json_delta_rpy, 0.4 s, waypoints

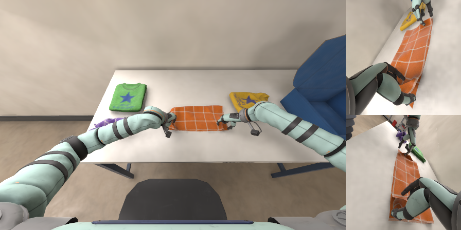R 439 -270 26, 0 0 -100, 47 88 0, 26, tips 12 13 105, 13 66 106, 5 37 62. L 446 9 26, 0 0 -100, -81 59 0, 26, tips 13 -13 104, 13 -66 105, 5 -36 62. Base. Head 0 48. Camera 132 -1 565, 58 0 -82, 0 -100 0

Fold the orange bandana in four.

{"right": {"position": {"x": -0.6, "y": -10.8, "z": 38.7}, "thumb": {"thumb_x": 0.2, "thumb_y": -0.1, "thumb_z": 0.0}, "index": {"index_x": -0.1, "index_y": -0.6, "index_z": -0.1}, "middle": {"middle_x": 0.0, "middle_y": 0.1, "middle_z": -0.2}}, "left": {"position": {"x": 2.6, "y": 15.5, "z": 40.0}, "rotation": {"roll": 0.1, "pitch": 0.0, "yaw": -3.0}, "thumb": {"thumb_x": -0.1, "thumb_y": 0.0, "thumb_z": -0.1}, "index": {"index_x": -0.2, "index_y": -0.1, "index_z": 0.0}, "middle": {"middle_x": 0.0, "middle_y": 0.1, "middle_z": -0.2}}, "base": {"forward": 0.0, "left": 0.1, "turn_left": 0.0}}
